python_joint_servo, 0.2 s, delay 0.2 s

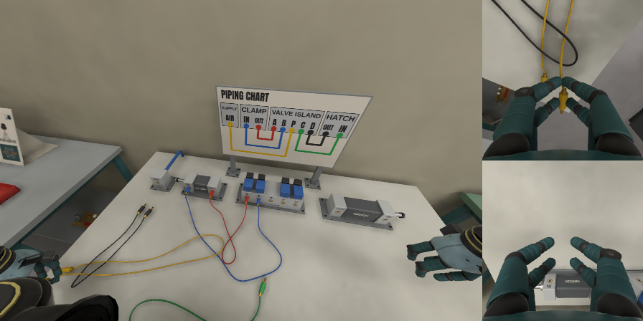R joints 86 102 -93 124 -93 84 113, 331 -419 159, 0 0 -100, 0 100 0, 22, tips 19 -19 131, 19 19 131, -19 19 131, -19 -19 131. L joints 57 132 -102 115 97 -48 5, 129 572 75, 0 0 -100, -88 -47 0, 0, tips 19 6 131, 19 -8 131, -19 -11 130, -19 12 130. Torso joints 774. Base. Head 11 43. Camera 132 16 629, 72 14 -68, 19 -98 0
right.servo_j([1.495, 1.777, -1.615, 2.171, -1.625, 1.466, 1.967])
right.gripper.move(0.022)
right.move_thumb(0.019, -0.019, 0.131)
right.move_index(0.019, 0.019, 0.131)
right.move_middle(-0.019, 0.019, 0.131)
right.move_ring(-0.019, -0.019, 0.131)
left.servo_j([0.995, 2.309, -1.777, 2.003, 1.700, -0.842, 0.087])
left.gripper.move(0.000)
left.move_thumb(0.019, 0.006, 0.131)
left.move_index(0.019, -0.008, 0.131)
left.move_middle(-0.019, -0.011, 0.130)
left.move_ring(-0.019, 0.012, 0.130)
torso.move(0.774)
base.move(0.000, 0.000, 0.000)
head.move(0.191, 0.751)

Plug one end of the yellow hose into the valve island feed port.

right.gripper.move(0.023)
right.move_thumb(0.019, -0.020, 0.131)
left.servo_j([0.930, 2.245, -1.673, 2.232, 1.526, -0.851, 0.228])
left.move_thumb(0.019, -0.022, 0.113)
left.move_index(0.019, 0.031, 0.102)
left.move_middle(-0.019, 0.025, 0.105)
left.move_ring(-0.019, -0.024, 0.105)
